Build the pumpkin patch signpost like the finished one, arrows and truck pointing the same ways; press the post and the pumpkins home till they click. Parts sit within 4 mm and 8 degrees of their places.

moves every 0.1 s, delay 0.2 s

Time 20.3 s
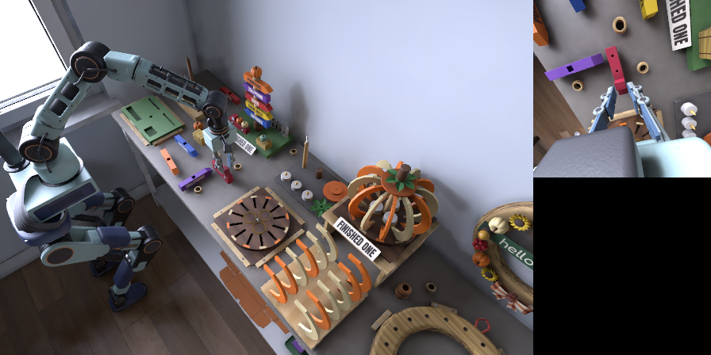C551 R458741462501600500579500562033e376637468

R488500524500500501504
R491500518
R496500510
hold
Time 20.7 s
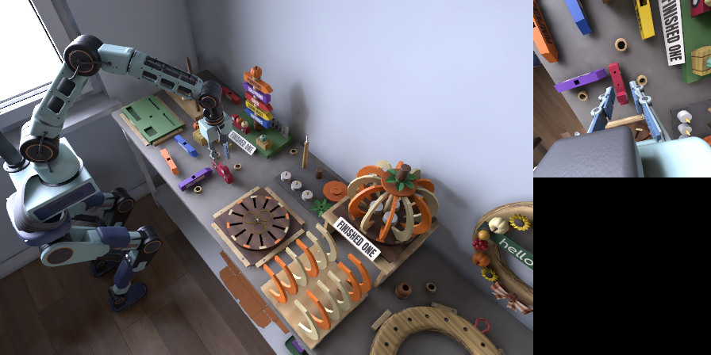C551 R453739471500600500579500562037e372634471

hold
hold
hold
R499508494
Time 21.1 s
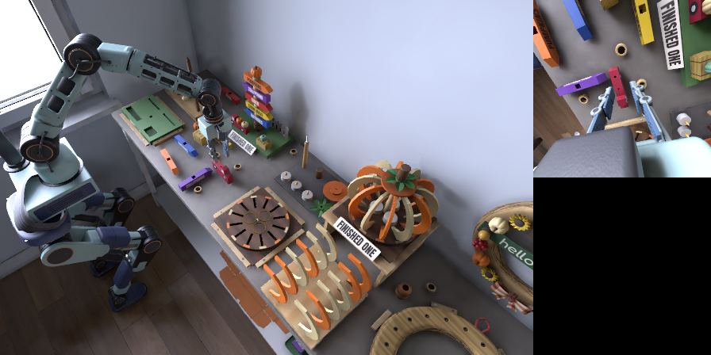C551 R453739473500600500579500562037e371634472

R499517488
R500524489
R501524495
R500522498
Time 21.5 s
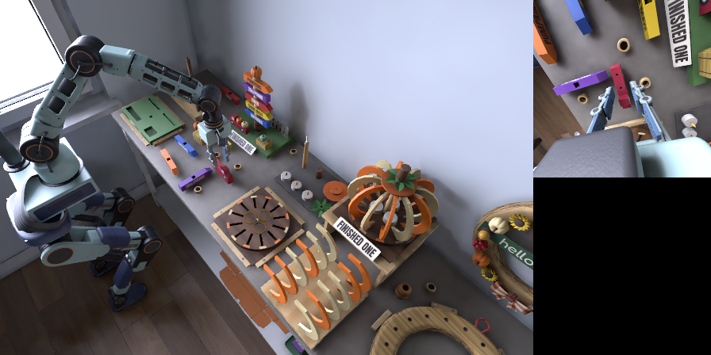C551 R452744469500600500579500562037e373635471

R500517499
R500510500
hold
hold
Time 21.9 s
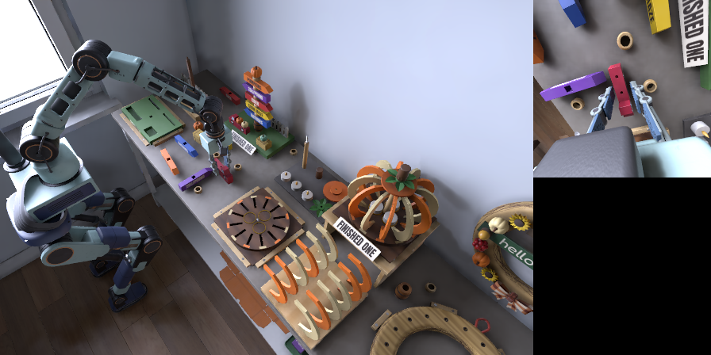C551 R452753468499600500579500562037e376638471

R500499500500500500473
hold
hold
hold
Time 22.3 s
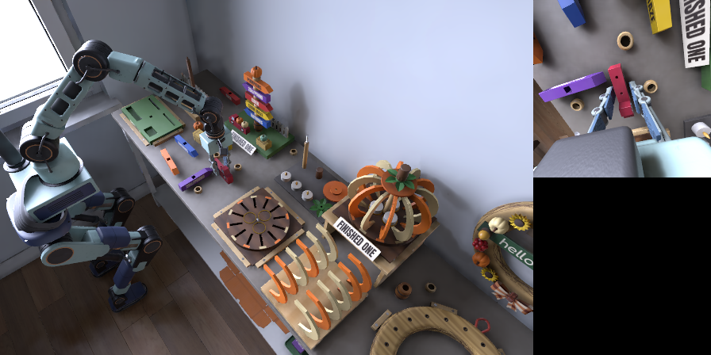C551 R452753469500600500579500562029e376638471

hold
R500500500
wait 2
R499490500
R497479502500502500500
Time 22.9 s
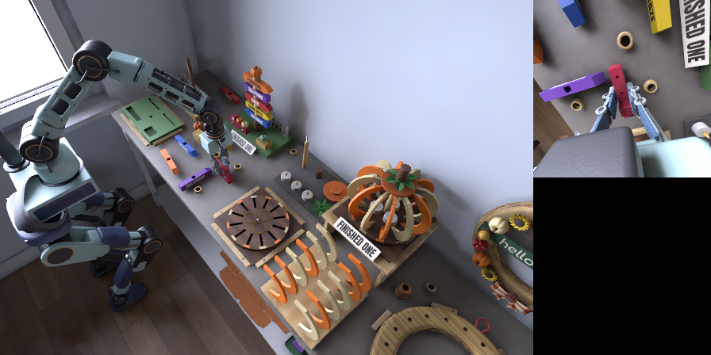C551 R452753469500600500579500562022e376638471

R491475507500508500500e484487507
R485479512500514500500
R480485515500517500500
R479490516500518500500
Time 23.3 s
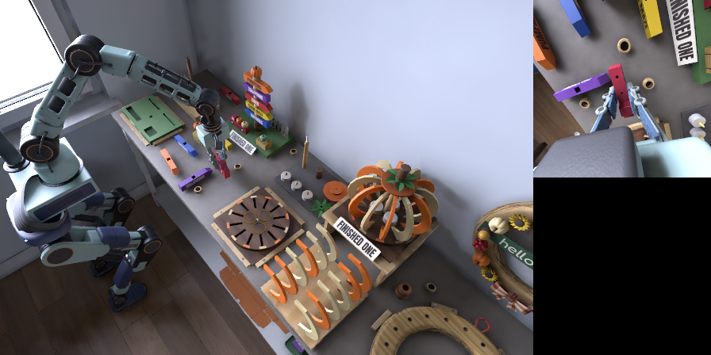C551 R450745471500600500584500555022e372635472

R479493516500518501500
R479493517500518501500
R480494516500518501500
R480495516500518501500
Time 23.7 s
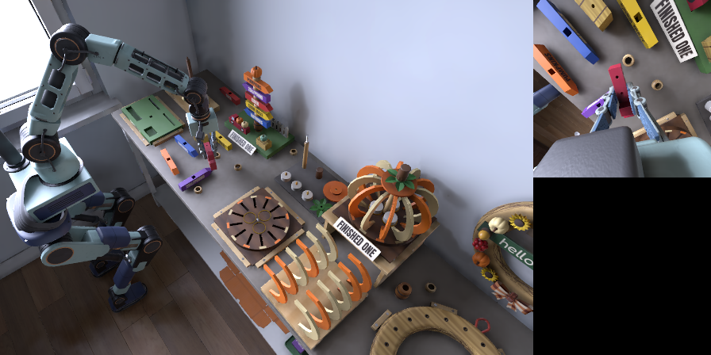C551 R441740478501600500596499530022e363629476

R479496516500518501500
R478496517500518501500
R479497516500518500500
R479498517500518500500
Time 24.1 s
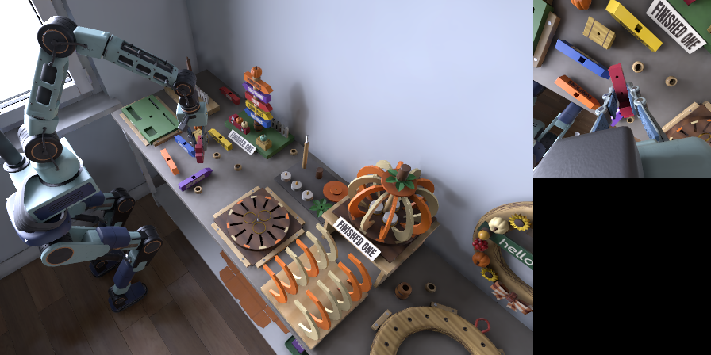C551 R431738485500600500600500502022e355625479

R478498517500519501500e483495507
R479498516500518501500e484496507
R479498516500518501500e484495505
R478499517500518501500
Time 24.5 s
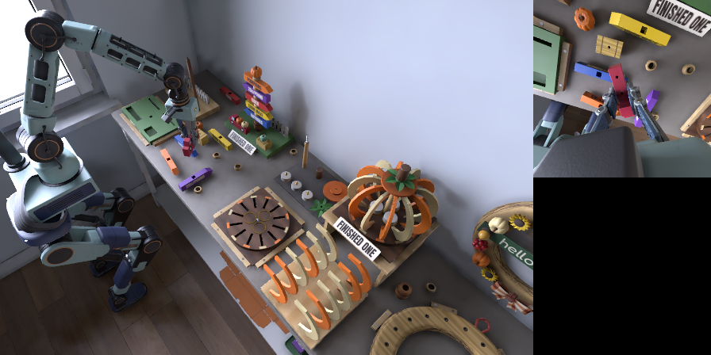C551 R422737492500600499597500474022e347622481

R479499517501518501500
R479500517501518501500
R478500517500519500500
R478500517500519500500
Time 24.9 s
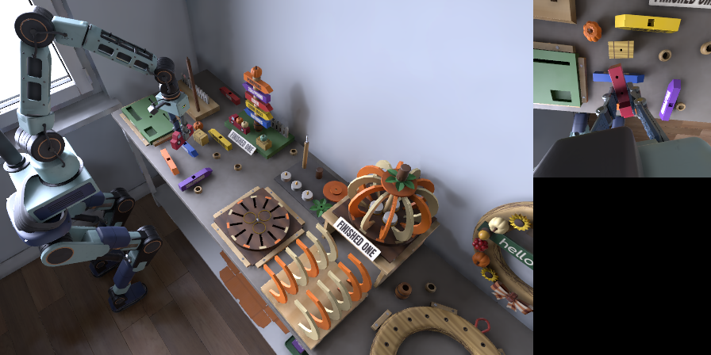C551 R413736499500600500586500448022e340619483

R479500516500518501500
R479500516500518501500
R479500517500518501500
R479500517500518501500
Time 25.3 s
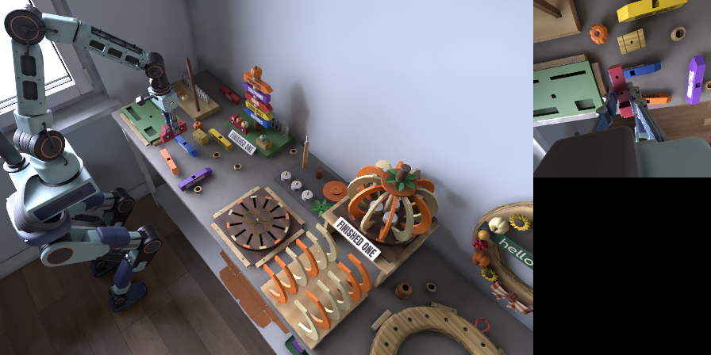C551 R403737507500600500568500426022e334617483

R478500517500518501500
R478500517500519500500e485498502
R478500516500518500500
R478501517500518501500
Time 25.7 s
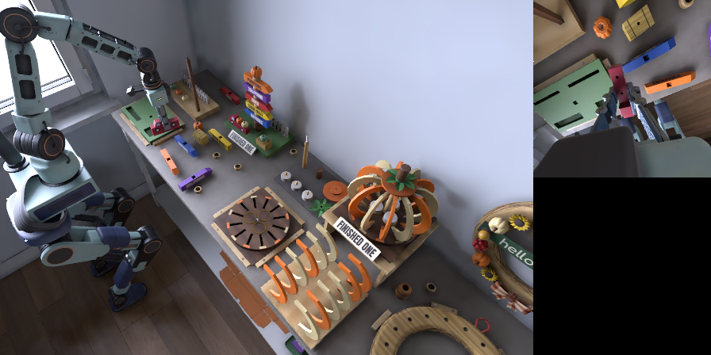C551 R394736514500600500545500411022e329616483

R479501517500519501500
R478501517500519501500
R478500516500518500500
R479500516500518500500
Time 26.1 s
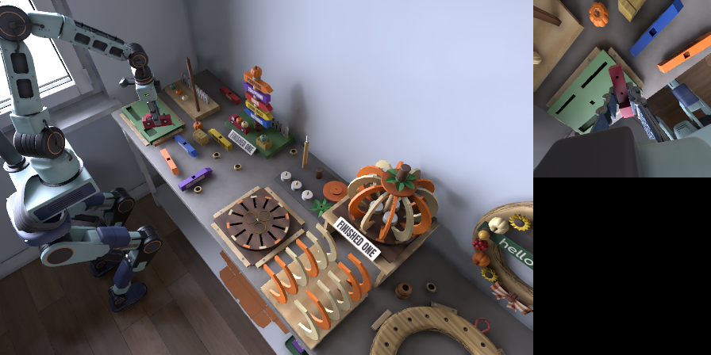C551 R384737522500600500518500402022e323616484

R479501517500518501500
R478501517500518501500
R478501517500519500500e487501505
R478500517500519500500e486502505
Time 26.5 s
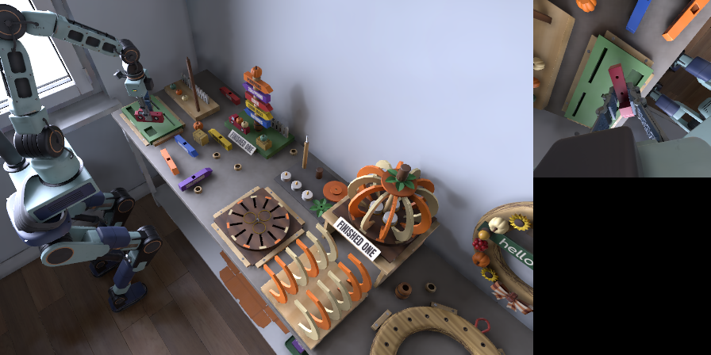C551 R374737529500600500490499400022e319616484

R479501517500518501500e488502505
R479501516500518501500e489502505
R478501517500518500500
R479500516500518500500
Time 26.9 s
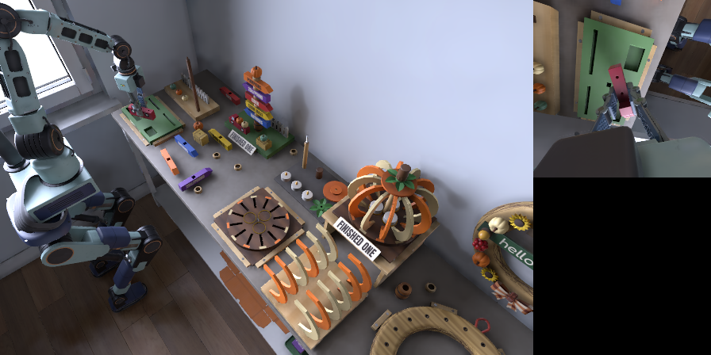C551 R365738537500600500462500407022e313617487

R478500517500519500500
R479501516500518501500
R479505516500517501500
R482509514501515500500
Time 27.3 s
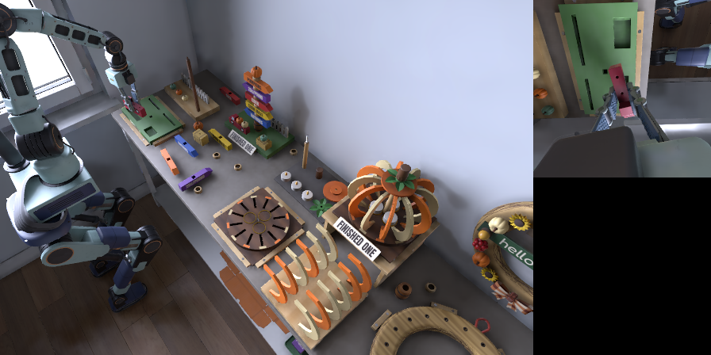C551 R355738544500600500438500422022e308618489

R489513509501510500500
R495516504500505500500
R498511502
hold
